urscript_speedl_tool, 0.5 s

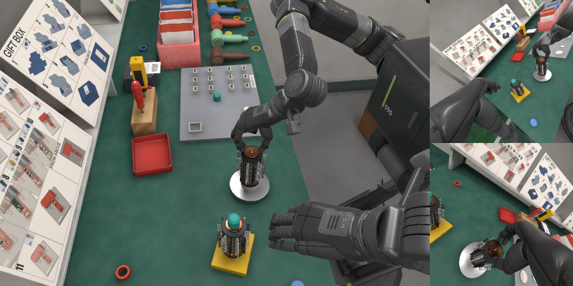R 75 657 580, 0 100 0, -98 0 20, 34, tips 15 22 124, 24 71 125, 6 71 125, -10 40 66, -21 39 59. L 145 506 249, 8 98 16, 89 0 -45, 96, tips 15 12 123, 21 -106 124, 4 -106 125, -13 -107 122, -28 -104 102. Base. Camera 840, -3 74 67, 100 3 0

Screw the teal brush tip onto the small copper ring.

speedl(in_tool([-0.078, 0.035, -0.014, 0.05, -0.01, -0.10]), a=5) # right
rq_move(155) # right
set_thumb([0.000, -0.004, 0.000]) # right
set_index([0.000, 0.004, 0.000]) # right
set_middle([0.000, 0.004, 0.000]) # right
set_ring([0.000, 0.000, 0.000]) # right
set_little([0.000, 0.000, 0.000]) # right
speedl(in_tool([0.000, 0.000, 0.000, 0.00, 0.00, 0.00]), a=5) # left
rq_move(0) # left
set_thumb([0.000, 0.000, 0.000]) # left
set_index([0.000, 0.000, 0.000]) # left
set_middle([0.000, 0.000, 0.000]) # left
set_ring([0.000, 0.000, 0.000]) # left
set_little([0.000, 0.000, 0.000]) # left
set_base([0.000, 0.000, 0.000])
